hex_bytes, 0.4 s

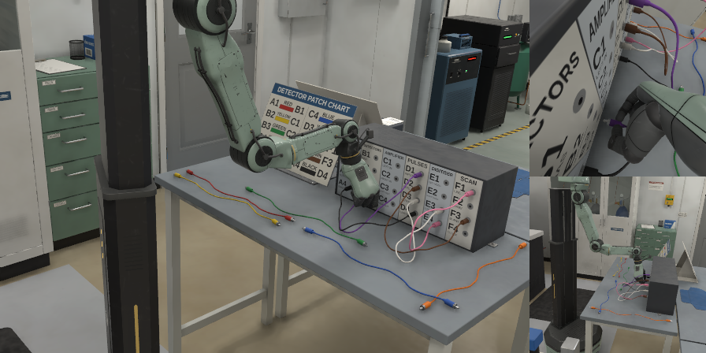R 345 791 1791, 3 85 53, 50 45 -74, 1, tips 22 40 128, 25 66 131, 8 54 76, -13 51 68. Base. Camera 831, 2 37 93, 100 -4 0

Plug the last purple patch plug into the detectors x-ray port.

8537F67FE7767E27C3FFF80E8627D281A7B07C98008008008008117FC800800800
